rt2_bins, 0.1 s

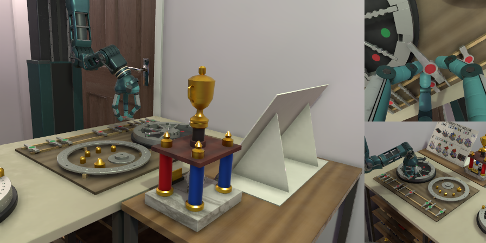R 438 -47 90, 0 0 -100, -93 -37 0, 18, tips 0 -13 152, 23 13 155, -11 6 153. Base. Camera 1260 -828 353, -56 79 -24, 81 59 5

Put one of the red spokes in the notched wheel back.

0 138 144 128 127 129 130 249 128 128 128 128 128 128 128 128 128 128 128 128
